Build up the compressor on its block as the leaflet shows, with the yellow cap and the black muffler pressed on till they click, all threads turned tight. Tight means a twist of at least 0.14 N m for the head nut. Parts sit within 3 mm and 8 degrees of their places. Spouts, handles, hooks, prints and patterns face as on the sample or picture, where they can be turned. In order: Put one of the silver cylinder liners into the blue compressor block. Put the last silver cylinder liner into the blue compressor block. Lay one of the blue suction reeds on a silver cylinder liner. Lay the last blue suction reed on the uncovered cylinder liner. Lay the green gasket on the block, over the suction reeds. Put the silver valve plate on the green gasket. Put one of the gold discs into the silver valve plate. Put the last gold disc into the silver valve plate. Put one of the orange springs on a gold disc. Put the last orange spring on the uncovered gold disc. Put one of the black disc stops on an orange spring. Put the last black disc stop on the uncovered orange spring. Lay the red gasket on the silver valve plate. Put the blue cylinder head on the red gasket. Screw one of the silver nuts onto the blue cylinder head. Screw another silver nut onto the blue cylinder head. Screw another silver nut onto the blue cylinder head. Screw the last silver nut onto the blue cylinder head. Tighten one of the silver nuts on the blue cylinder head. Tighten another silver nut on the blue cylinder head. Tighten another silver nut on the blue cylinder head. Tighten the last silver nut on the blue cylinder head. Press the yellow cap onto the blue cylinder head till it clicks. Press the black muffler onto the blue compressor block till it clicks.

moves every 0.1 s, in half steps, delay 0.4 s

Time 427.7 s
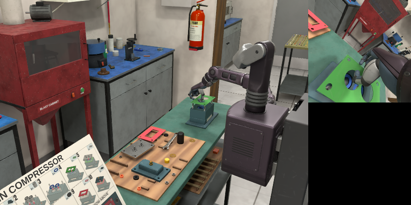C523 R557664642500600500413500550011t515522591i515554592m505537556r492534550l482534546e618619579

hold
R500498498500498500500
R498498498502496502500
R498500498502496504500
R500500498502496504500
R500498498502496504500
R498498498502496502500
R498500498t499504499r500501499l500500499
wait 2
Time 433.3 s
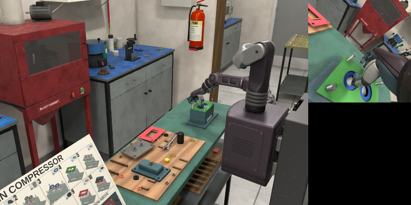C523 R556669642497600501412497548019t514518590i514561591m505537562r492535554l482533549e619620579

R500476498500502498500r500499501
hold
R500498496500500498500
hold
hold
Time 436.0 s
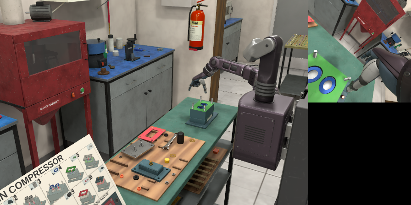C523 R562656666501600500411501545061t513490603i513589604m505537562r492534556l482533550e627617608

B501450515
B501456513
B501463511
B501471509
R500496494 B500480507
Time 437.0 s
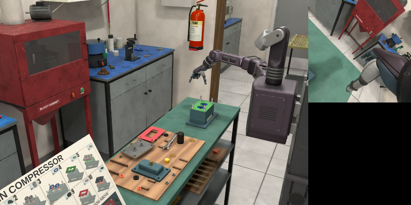C523 R566657700501600500407501536061t513490603i513589604m505537562r492534556l482533550e637617647

hold
R486502475500494500500t500503501i500496501
R470504448500488500500t500510502i500490502
R457506421500480500500
R448510405500476500500i500493501
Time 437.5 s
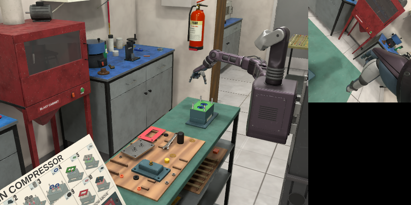C523 R566657699501600500407501537061t513490603i513589604m505537562r492534556l482533550e637617647

R441512398500474500500t500501500i500499500
R439512396500474500500t500504501i500496501r500500499
R439512394500474500500t500502500i500499500r499500500
R439510394500474500500t500503500i500497500e470500504
R439510392498472500500t500506500i500494500m500500498r500500498l500500499e462498503
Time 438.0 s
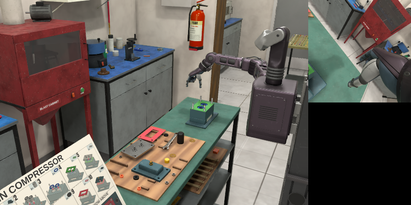C523 R555659681501600500402501521046t513499605i513579606m505537562r492534556l482533550e637618647

R439510394498472500500t500508500i500492500m500500497l500500498e454498501
R441512396500474500500t500499500i500501500m500500501r501500500l500500501
R441512396500474500500t500496499i500505499
R441512394500474500500
R439512394498474500500
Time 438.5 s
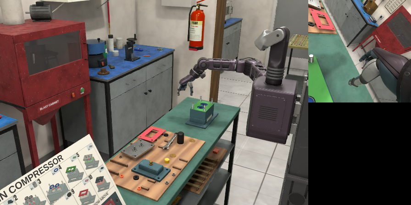C523 R540662655501600500400501498036t513505605i513572606m505537560r492534554l482533549e628618648

R439512394498474500500
R439510396500474500500i500501500r499500500e427502483
R441510396500474502500e422500477
R441510396500474502500
R441512394500474500500
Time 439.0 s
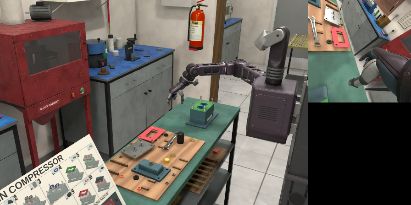C523 R525665629501600500403501475043t513502604i513577605m505537563r492534555l482533550e612620646

R441512394500474500500
R441512394500474500500
R441512396500474502500e416508444
R441510396500474502500
R439510396500474502500
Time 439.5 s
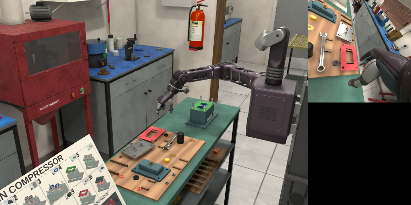C523 R509668603501600501411502454043t513501604i513578605m505537563r491533555l482533550e591622638

R441512396500474500500
R441512396500474500500
R443510398500474500500
R448508405500476502500
R461508426500482502500
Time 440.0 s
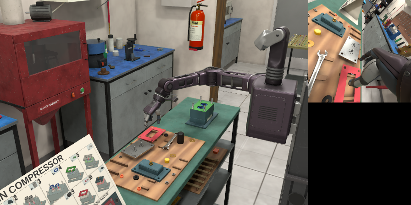C523 R494671577501600501424501435043t513501604i513578605m505537563r491533555l482533550e570625621

R475506452500488502500
R488502477
R495500490
hold
hold
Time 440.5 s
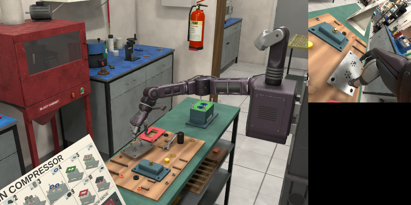C523 R482674557501600501437501422043t513501604i513578605m505537563r491533555l482533550e557628598

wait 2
R502498500
R502498502
hold
R502500500
hold
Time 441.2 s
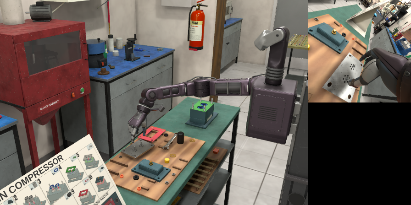C523 R481674556501600501438501422043t513501604i513578605m505537563r491533555l482533550e556628597

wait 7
R498518496
R496536494500498500500e495514482
R496544496
R498536496
R500530498
